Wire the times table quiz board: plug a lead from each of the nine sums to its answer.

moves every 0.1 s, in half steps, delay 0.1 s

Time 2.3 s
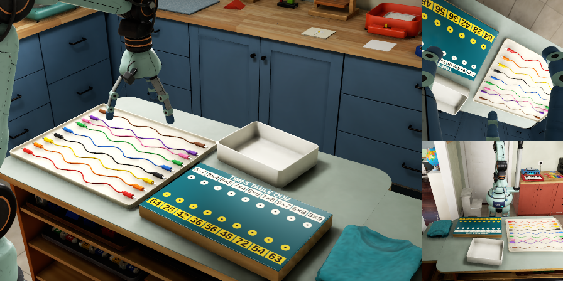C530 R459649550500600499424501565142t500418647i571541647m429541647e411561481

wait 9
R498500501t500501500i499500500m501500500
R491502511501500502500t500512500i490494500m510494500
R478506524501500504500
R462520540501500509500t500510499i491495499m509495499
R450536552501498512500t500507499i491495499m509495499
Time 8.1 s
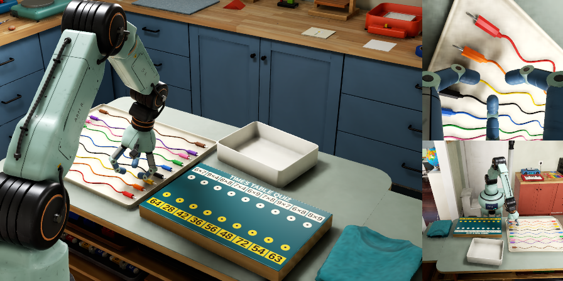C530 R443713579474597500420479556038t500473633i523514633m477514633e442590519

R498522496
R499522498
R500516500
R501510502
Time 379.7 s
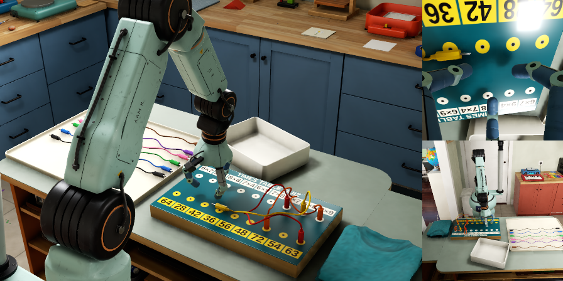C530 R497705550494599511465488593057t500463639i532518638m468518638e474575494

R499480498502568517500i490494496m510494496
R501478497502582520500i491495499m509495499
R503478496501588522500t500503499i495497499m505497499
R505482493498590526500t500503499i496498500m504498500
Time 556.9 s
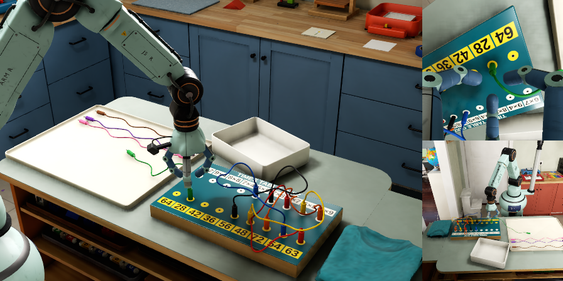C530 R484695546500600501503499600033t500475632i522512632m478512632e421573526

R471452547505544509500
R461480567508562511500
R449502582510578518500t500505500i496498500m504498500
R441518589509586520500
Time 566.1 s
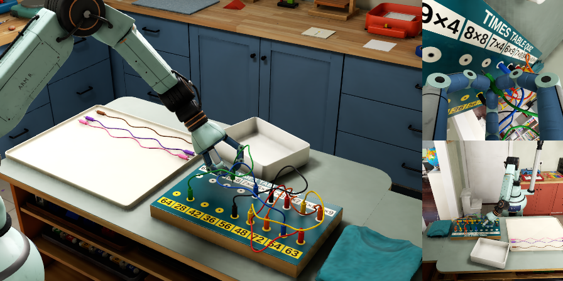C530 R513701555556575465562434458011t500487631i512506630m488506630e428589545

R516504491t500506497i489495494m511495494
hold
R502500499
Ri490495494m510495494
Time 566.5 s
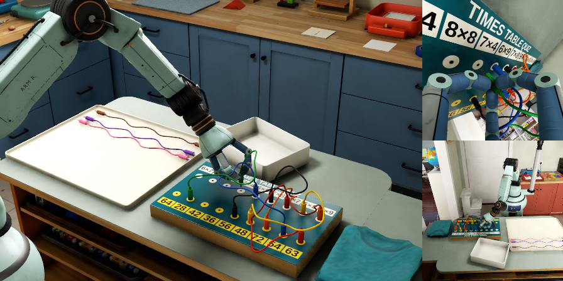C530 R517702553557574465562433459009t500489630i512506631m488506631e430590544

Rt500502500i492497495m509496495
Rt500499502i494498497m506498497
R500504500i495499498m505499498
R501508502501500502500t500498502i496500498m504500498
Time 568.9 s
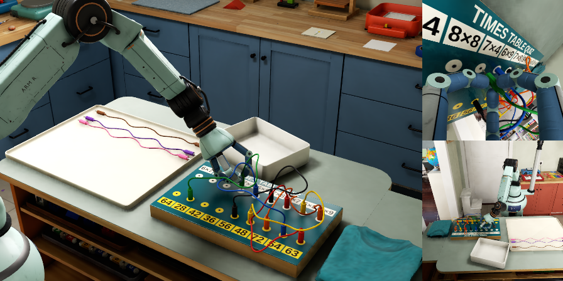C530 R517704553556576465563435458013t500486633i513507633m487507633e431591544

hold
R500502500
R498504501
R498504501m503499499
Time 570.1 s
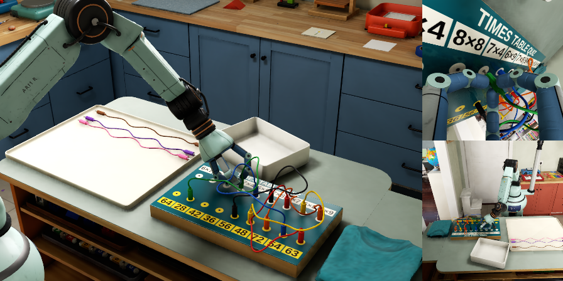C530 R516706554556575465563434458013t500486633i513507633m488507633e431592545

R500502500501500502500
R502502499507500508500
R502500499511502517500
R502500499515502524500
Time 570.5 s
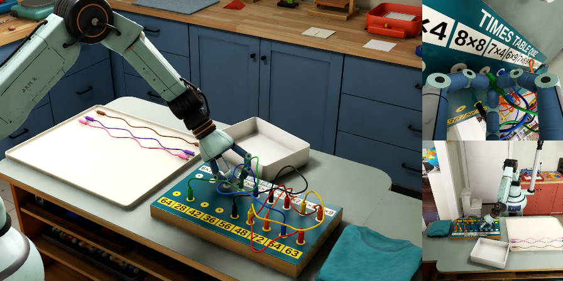C530 R516706554554578467565437457013t500486633i513508633m488508633e432592544

R503500501516500525500m504498498
R504500500520500528500
R504500498522502531500
R504500498522502531500i496499498
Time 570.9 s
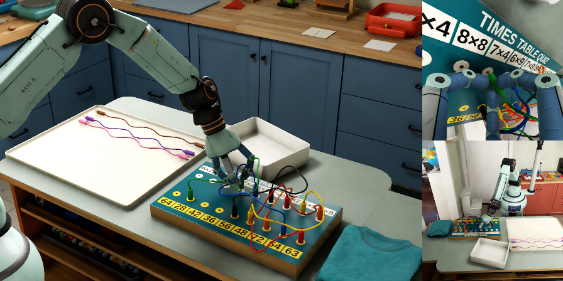C530 R516706554537590477574456450013t500486633i513508633m488507633e434591539

R503500501522500531500
R501500502519500531500
R501500502518502529500i495499498
R501502502518502524500
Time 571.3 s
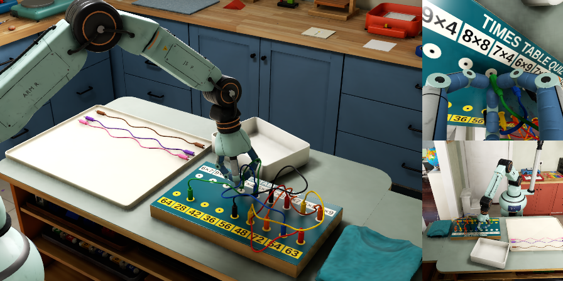C530 R516706554514599491581483444013t500486633i513507633m487507633e439593534

R503502501515500519500i495499498m505498497
R500502500508500511500
hold
hold
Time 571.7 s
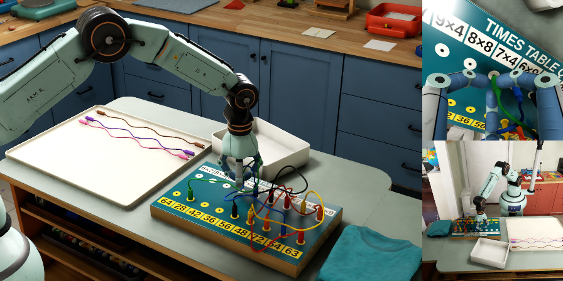C530 R516706554500600501582500443013t500486633i513507633m487507633e444597531

Rm506499497
hold
Ri495500498
R500504500
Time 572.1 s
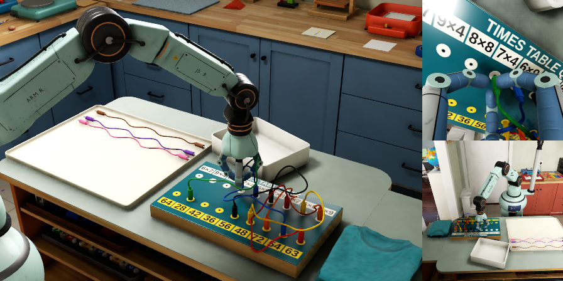C530 R515706554500600501582501442013t500486633i513507633m487506633e444597531

R501506497
R502506495i494500498m507500497
R503506494
R506506494m507500497
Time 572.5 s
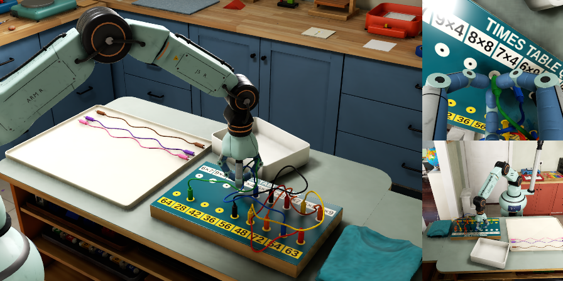C530 R516706554500600501582500442013t500486633i513507632m487506633e444598531

R504506495
R499506498
R496506502m507500497
R495508503
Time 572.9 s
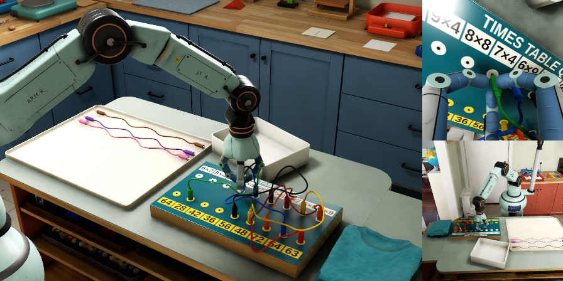C530 R516707553500600501582500442012t500486633i512507632m488507632e444598531

R498508501
R502508499i494501498
R504508495
R504508495
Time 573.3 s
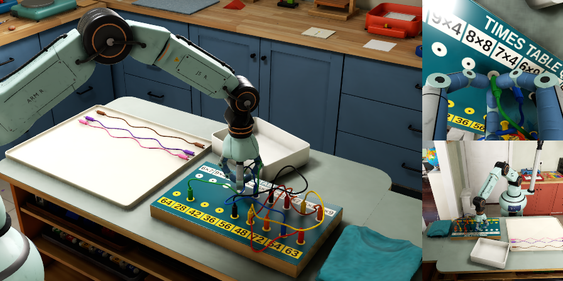C530 R516707553500600501582500442012t500486633i512507632m488507632e444598531

R504506495
Rm506500498
R502506499i495501499
hold
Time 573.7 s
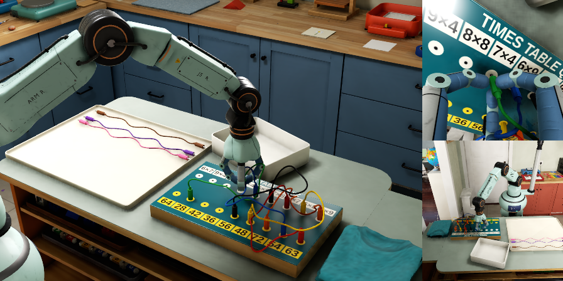C530 R517708553500600501582501443012t500486633i512506632m488507632e445599531

hold
R499502498t500502500i496501500m504501500
Rt500505500i499501500m500501501
R500502500t500505500i500501500
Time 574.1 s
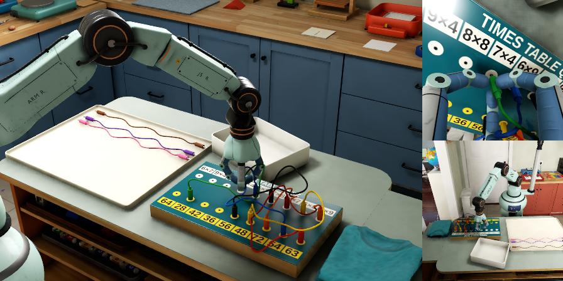C530 R517708553500600501582501443011t500486633i512507632m488507632e445599531

R498504501t500505500m499500501
R497504499t500505500
R496502500t500501499i497499499m503499499
R498504501t500504497i492496496m508496496
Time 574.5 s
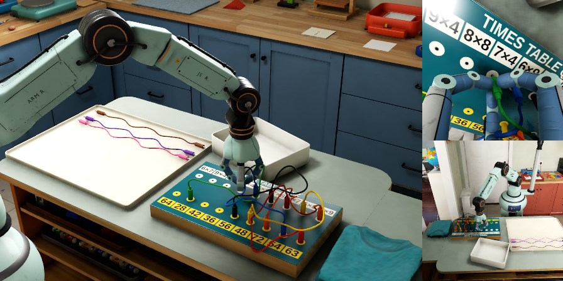C530 R516708553500600501582501443009t500492633i513508633m487507633e445599531

R498508501t500507495i488493493m512494492
Rt500507495i488493492m512494492
R500510500
Rt500507495
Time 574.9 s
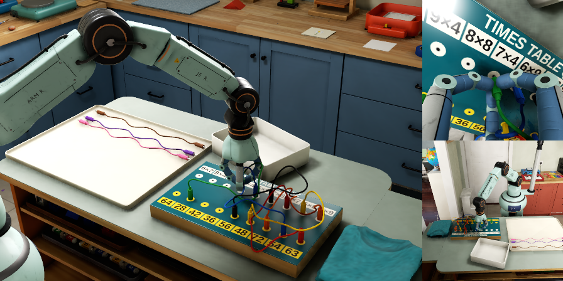C530 R516708553500600501582500442007t500493632i512507632m488507633e444598531

R500512500
hold
hold
R501506497
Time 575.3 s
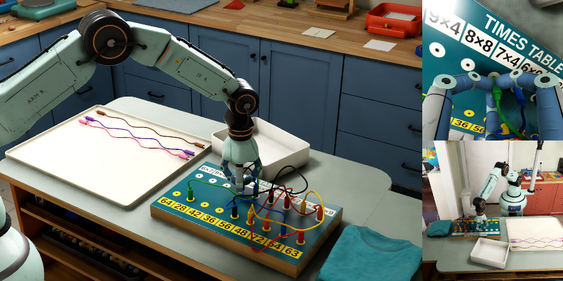C530 R516709553500600501582500442007t500493632i512507632m488506632e445599531

hold
R502506499m511494492
R502502499t500503497i492495495m508496495
R500500500t500496499i498499498m502499498
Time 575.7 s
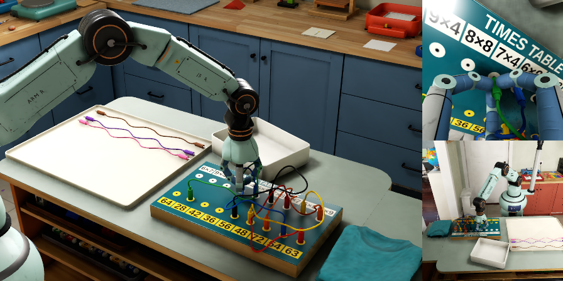C530 R516709553500600501582500442007t500493632i512507632m488506632e445599531

Rt500492500i502502500m498502500
Rt500491501
R502498499i502503501m498503501
Rt500498501m498502501
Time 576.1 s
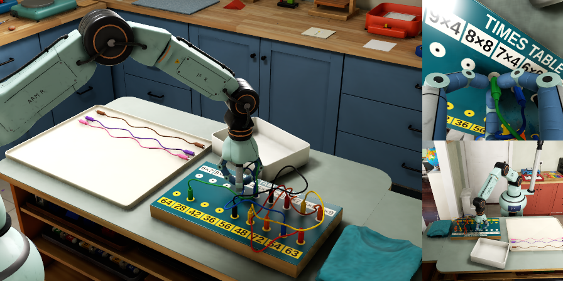C530 R516709553500600501582501442016t500484632i514508632m486507632e445599531

R504496498m499501500
Rt500506500i496497500m504497500
R502498499i496497500m505497500
Rt500505500i496497500
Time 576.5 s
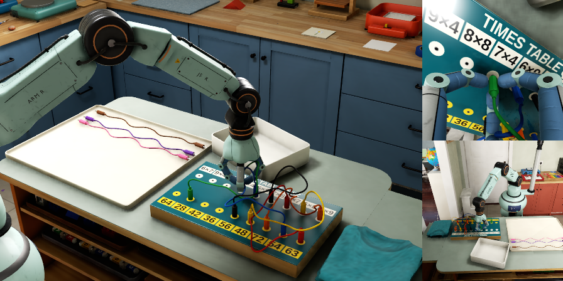C530 R516708553500600501582501442013t500486633i513508633m487507633e445599531

Ri499500500m501500500
Rt500505497i493496495m507496495
Rt500510493i486492490m514492489
Rt500513490i482489485m519489484
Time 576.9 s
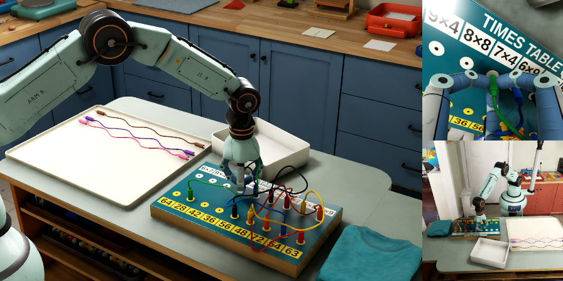C530 R516708553500600501582501442008t500489633i511507633m489506633e445599531

Rm518490485
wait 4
R500498500
hold
hold
Rt500518486i477487478m524487477
Rt500519484i475486475m525486474
R501502502
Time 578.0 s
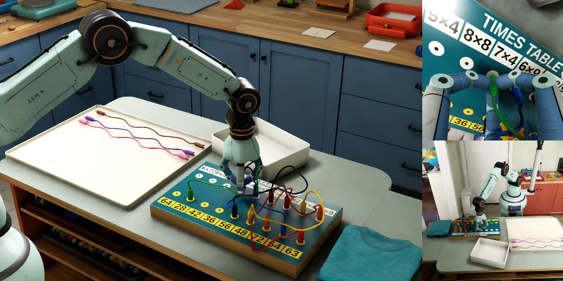C530 R516708553500600501582501442007t500489633i511506632m490506633e445599531

R501506502t500520483i475485474m526485473
R500510500
R502514499
R502516499
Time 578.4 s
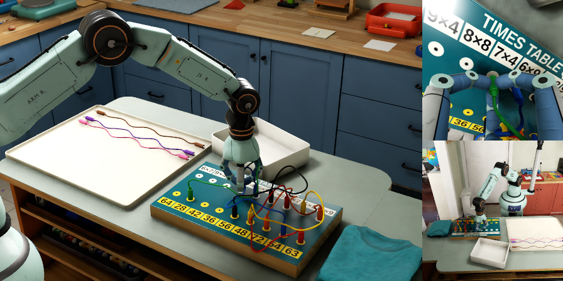C530 R516708553500600501582500442007t500489632i511506632m489506632e445599531

R500520500
R500522500
R502524499
hold
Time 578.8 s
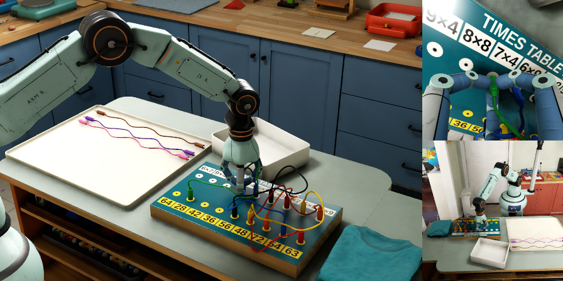C530 R516709553500600501582500442007t500489632i511506632m489506632e445599531

hold
R502516499
R502514499
R500508500
R500502500
R500500500
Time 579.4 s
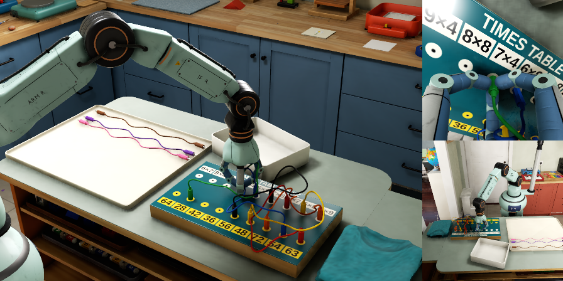C530 R516710553500600501582500442007t500489632i511506632m489506632e445600531

R500498500
hold
hold
hold
R500496500
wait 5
R498494501
hold
hold
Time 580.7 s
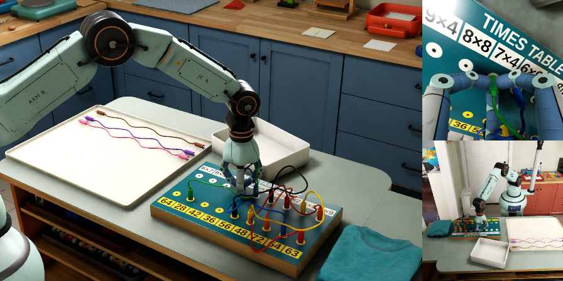C530 R516710553500600501582501442007t500490633i511506632m490506633e445599531

R500494500
hold
hold
R500492500
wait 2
R498494501t500518484i476486476m524486475
R497496499t500509492i486492488m515492487
Rt500493499i503501497m497502497
Rt500488501i508505500m491505499
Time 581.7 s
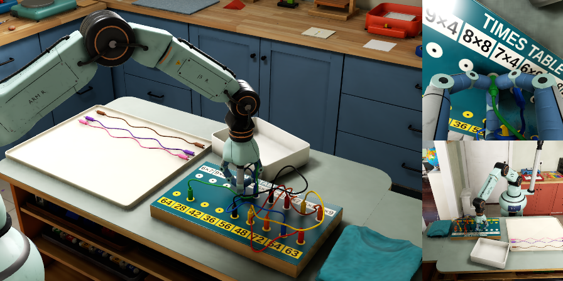C530 R516710553500600501582500442007t500489633i511506633m490506633e445599531

Rt500488501i509506500m490506500
Rt500493500m492505501
Rt500498500i503502501m497502501
Rt500501499
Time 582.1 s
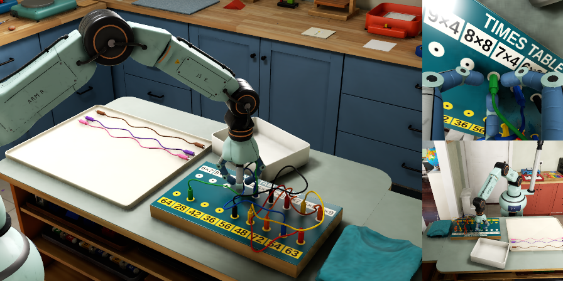C530 R516709553500600501582501442028t500477633i519511632m481511632e445599531

R500492500m501500500
R500478500i499499500
R500460500
R500444500
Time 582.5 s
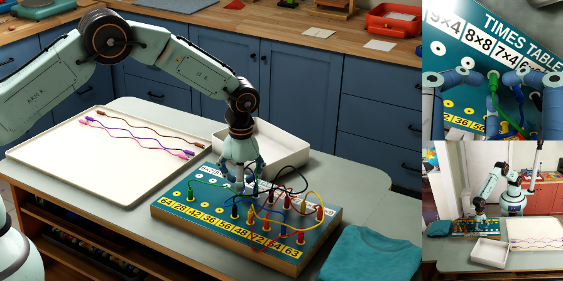C530 R516707553500600501582501442029t500478632i520511633m481511633e444598531

R500424500
R497412499
R498406501
R500412500
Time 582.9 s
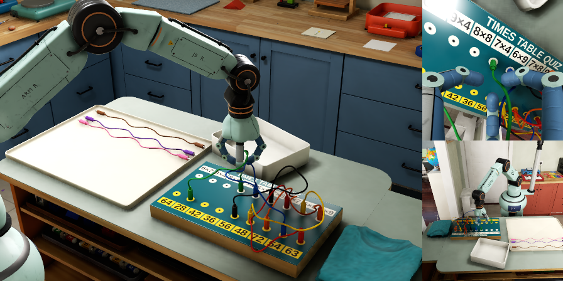C530 R516691553500600501582500442028t500478632i519511633m481511632e439591529

R500430500
R500452500
R500478500
hold
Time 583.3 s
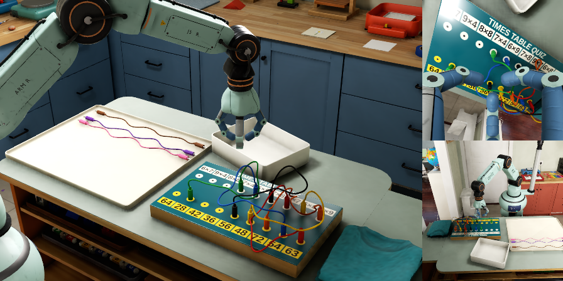C530 R516675553500600501582500442028t500478632i519511633m481511632e436586527

hold
R500500500
hold
hold
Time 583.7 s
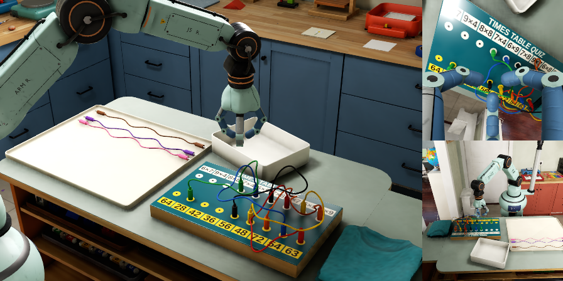C530 R516674553500600501582501442028t500478632i519511633m481511632e436586527

R500502500
R500504500
hold
hold
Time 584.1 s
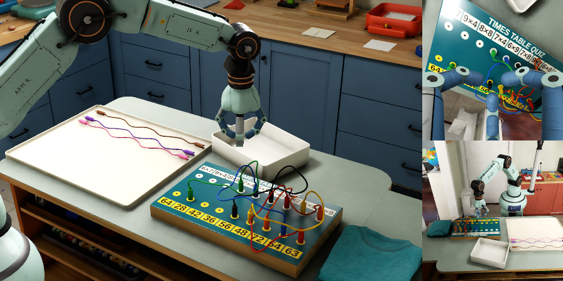C530 R516675553500600501582501442028t500478632i519511633m481511632e436586527

hold
R493500508499488498500t500504500i495498500m504498500
R484498516498474496500
R470496528497456495500t500504500i495497500m504498500
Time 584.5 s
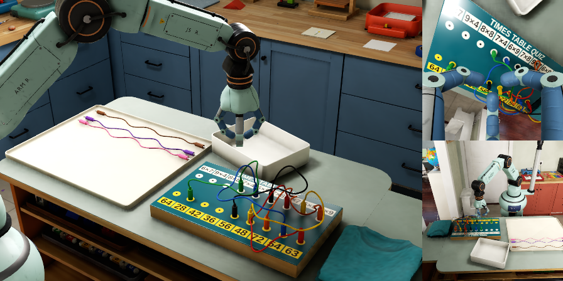C530 R515675554501600500585500448024t500480632i517510633m482510633e435586528

R457496539496438493500t500503500i496498500m504497500
R448500551493420492500t500503500i498498500m504498500
R446504559491410491500t500500499i497498498m502499498
R446510564491404491500t500506496i490494493m509495494
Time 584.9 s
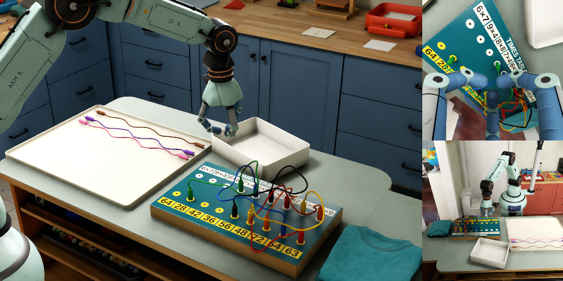C530 R505675563507600498600493497014t500484632i512507633m487508633e428580531

R449516566488406491500t500502499i497498498m503498498
R452522567486404492500t500505498i493496496m507496496
R455526568483404493500t500499503i505503504m496502504
R458530569481406494500
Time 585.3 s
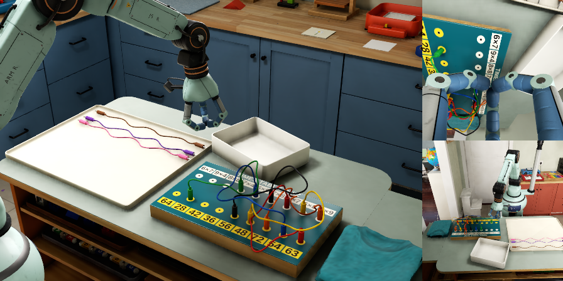C530 R495678578515599496576491565003t500488630i507503629m492505629e420577536

R458532569481406494500
R462534568478406494500m498501501
R466536568477408495500
R474544569475406495500
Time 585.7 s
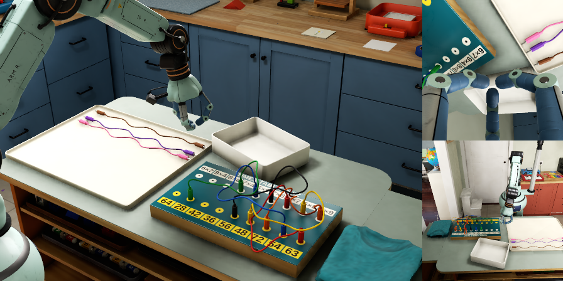C530 R485687595524597494504505600011t500486633i512507633m488507633e416580546

R481548565473410496500
R484550563473414496500
R485554560473420496500
R489558547478436498500
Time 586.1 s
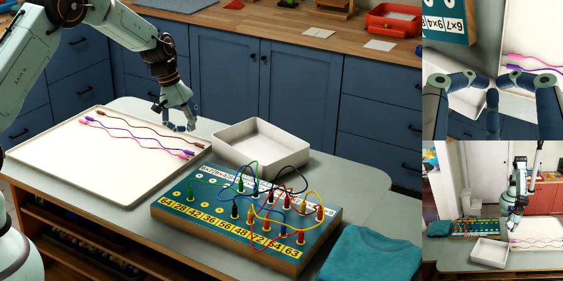C530 R482696608531595492449523583011t500486633i512507633m488507633e416587554

R491560534484452500500
R495556521490472499500
R498550508496488497500
R499538503
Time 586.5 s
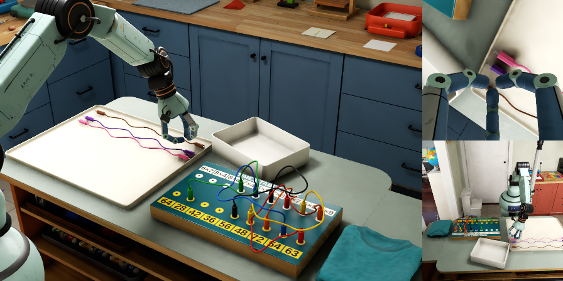C530 R480709614534594491427532560011t500486633i512507633m488507633e417596562

R500524500
hold
hold
R500500500
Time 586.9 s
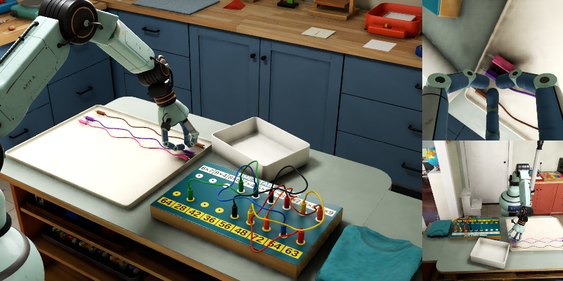C530 R480714614534593492427532560011t500486633i512507633m488507633e418599564

hold
R500500500502498504500t500494500i505503500m495503500
R494500501508496514500t500487500i512507500m489507500
R488500502516496525500
R481500503528492539500m493504500
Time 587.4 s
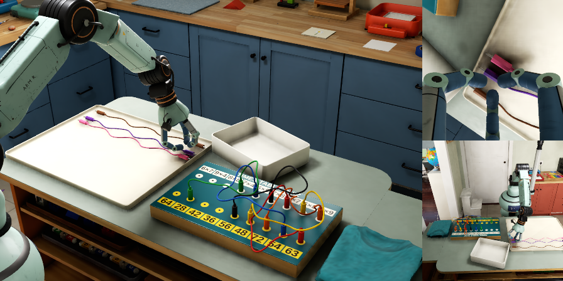C530 R479714615530595494424527559022t500480633i516509633m484509633e419599563

R479500507536490549500
R481498508534490545500t500499500
R486500508527492533500
R493500504515496519500
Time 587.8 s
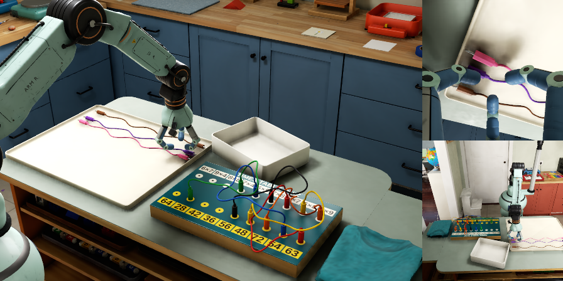C530 R474714616499599517418490556038t500473633i523514633m477513633e426597557

R498500501
hold
hold
R498512501
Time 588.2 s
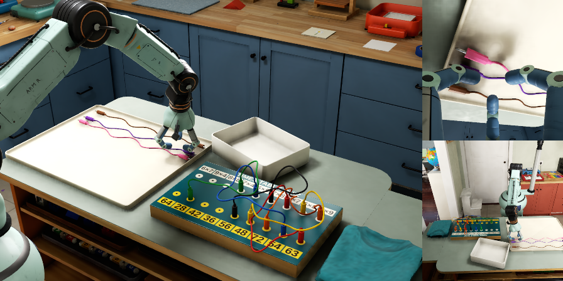C530 R473714617491597523418479554038t500473633i524514633m477513633e428598556

R497522499502502499500
R499524498
R499520498500500500500
R500512500
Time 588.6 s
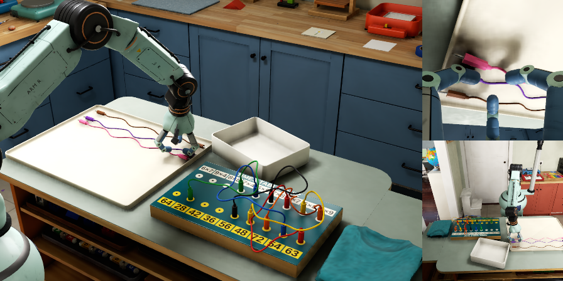C530 R472717617491597524419479554038t500473633i524514633m477513633e428600556

R497504499
R493500490
R488500482
R486500478
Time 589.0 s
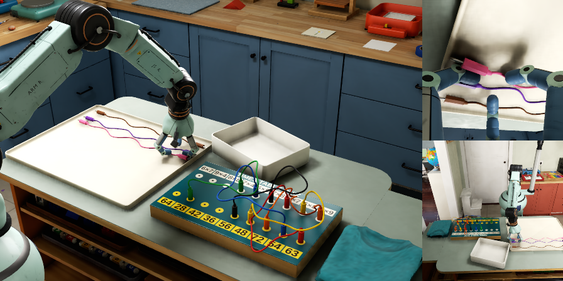C530 R472719616491597524419479554038t500473633i524514633m477513633e429600556

R484500479
R491498487
R497496495497500499500t500506500i496497500m504497500
R503490496493502495500
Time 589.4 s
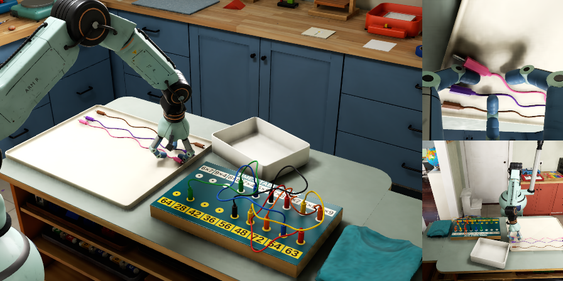C530 R469719612491597524419479554038t500473633i524514633m477513633e427597555

R503486494484506488500i496497500m504498500
R504486486469512476500t500500499i497499499m503499499
R509490479456516465500t500506495i489494493m511494493
R513496477448518458500t500501499i496498498m504498498
